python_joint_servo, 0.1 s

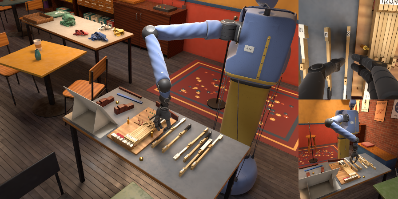R joints 91 59 -120 105 -62 -8 -124, 661 -459 104, 0 -2 -100, -22 -98 2, 16, tips 0 -20 177, 15 19 178, -15 19 178. Torso joints 861. Base. Camera 1999 88 1293, -75 -37 -55, -45 89 2
arm.servo_j([1.585, 1.037, -2.096, 1.824, -1.084, -0.137, -2.164])
arm.gripper.move(0.016)
arm.move_thumb(0.000, -0.020, 0.177)
arm.move_index(0.015, 0.019, 0.178)
arm.move_middle(-0.015, 0.019, 0.178)
torso.move(0.861)
base.move(0.000, 0.000, 0.000)

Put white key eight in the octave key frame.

arm.servo_j([1.585, 1.023, -2.127, 1.815, -1.049, -0.135, -2.163])
arm.gripper.move(0.017)
torso.move(0.857)
